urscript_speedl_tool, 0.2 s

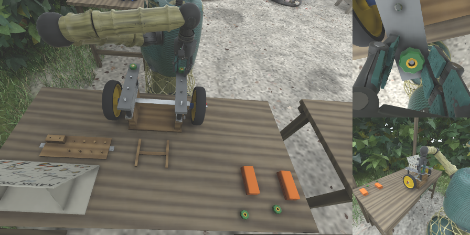R 66 509 640, 0 100 -1, -86 0 51, 44. Base. Camera 768, 6 82 57, 100 -8 0

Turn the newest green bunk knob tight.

speedl(in_tool([0.001, 0.000, 0.003, -0.03, -0.01, -1.96]), a=5)
rq_move(155)
set_base([0.000, 0.000, 0.00])
